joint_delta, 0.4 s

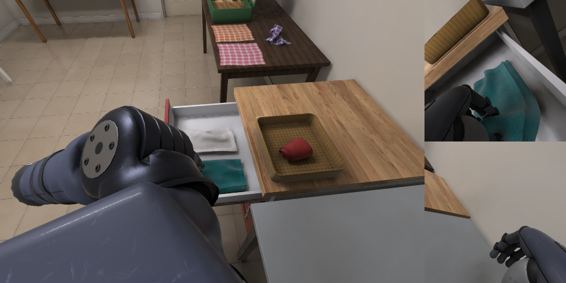R joints 93 97 -118 139 8 -27 72, 437 -291 1012, 42 14 -90, 85 28 44, 39, tips 15 20 124, 21 74 125, 4 74 125, -12 75 122, -28 77 109. L joints -54 31 28 98 97 -37 -77, 205 459 718, 9 -3 -99, -93 34 -10, 9, tips 11 -37 123, 21 -60 125, 5 -63 125, -13 -58 122, -28 -58 109. Torso joints 744. Base. Head 62 52. Camera 85 66 1449, 29 54 -79, 88 -47 0

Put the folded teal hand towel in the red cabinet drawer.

R500500499499497501502500t500500500i500500500m500500500r500500500l500500500 L524507465448489511486491t506481493i499510497m500507498r500503499l500501500 B500500500 E499500
